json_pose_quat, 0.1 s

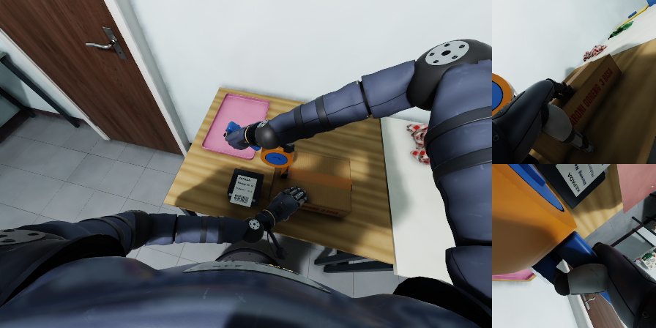R 560 85 231, 91 29 -29, -40 52 -76, 0, tips 71 35 79, 20 34 73, 6 49 73, -10 51 68, -12 30 75. L 356 -140 55, 37 -37 -85, -60 60 -52, 96, tips 15 12 123, 21 -106 124, 4 -108 125, -13 -107 121, -28 -104 102. Base. Head 7 60. Camera 115 9 757, 50 6 -87, 12 -99 0
{"right": {"position": [0.560, 0.085, 0.231], "rotation": [0.569, -0.459, 0.659, -0.178], "gripper": 0.000, "thumb": [0.071, 0.035, 0.079], "index": [0.020, 0.034, 0.073], "middle": [0.006, 0.049, 0.073], "ring": [-0.010, 0.051, 0.068], "little": [-0.012, 0.030, 0.075]}, "left": {"position": [0.356, -0.140, 0.055], "rotation": [0.103, -0.367, 0.890, -0.252], "gripper": 0.096, "thumb": [0.015, 0.012, 0.123], "index": [0.021, -0.106, 0.124], "middle": [0.004, -0.108, 0.125], "ring": [-0.013, -0.107, 0.121], "little": [-0.028, -0.104, 0.102]}, "base": [0.000, 0.000, 0.000], "head": [0.121, 1.049]}

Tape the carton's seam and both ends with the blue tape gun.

{"right": {"position": [0.562, 0.092, 0.230], "rotation": [0.579, -0.449, 0.659, -0.171], "thumb": [0.075, 0.040, 0.070], "index": [0.019, 0.035, 0.069], "middle": [0.006, 0.048, 0.073], "little": [-0.013, 0.029, 0.067]}, "left": {"position": [0.356, -0.139, 0.049], "rotation": [0.098, -0.367, 0.893, -0.240], "gripper": 0.089, "thumb": [0.015, 0.011, 0.123], "index": [0.022, -0.100, 0.126], "middle": [0.004, -0.099, 0.127]}}
